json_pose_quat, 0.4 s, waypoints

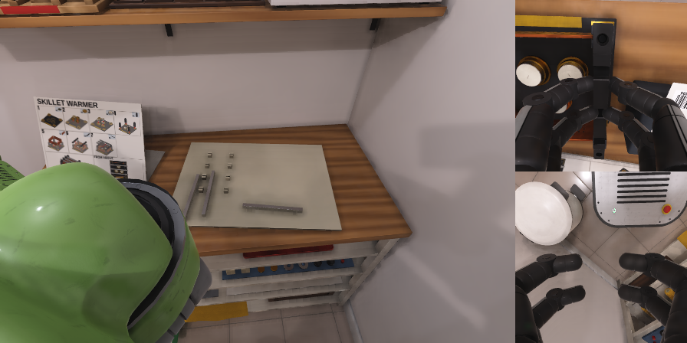R 172 -190 768, 1 0 -100, 0 100 0, 34, tips 19 -25 130, 18 25 131, -18 25 131, -18 -25 130. L 1 805 977, 3 3 -100, -71 71 0, 10, tips 18 12 146, 18 -13 146, -18 -10 145, -18 9 145. Base. Head 39 46. Camera 92 53 1601, 54 44 -72, 63 -77 0
{"right": {"position": [0.172, -0.190, 0.768], "rotation": [0.003, 0.000, 1.000, -0.001], "gripper": 0.034, "thumb": [0.019, -0.025, 0.130], "index": [0.018, 0.025, 0.131], "middle": [-0.018, 0.025, 0.131], "ring": [-0.018, -0.025, 0.130]}, "left": {"position": [0.001, 0.805, 0.977], "rotation": [0.021, -0.382, 0.924, 0.007], "gripper": 0.010, "thumb": [0.018, 0.012, 0.146], "index": [0.018, -0.013, 0.146], "middle": [-0.018, -0.010, 0.145], "ring": [-0.018, 0.009, 0.145]}, "base": [0.000, 0.000, 0.000], "head": [0.684, 0.800]}

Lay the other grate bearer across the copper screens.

{"left": {"position": [0.001, 0.804, 0.975], "rotation": [0.016, -0.382, 0.924, 0.004], "gripper": 0.000}, "head": [0.682, 0.800]}
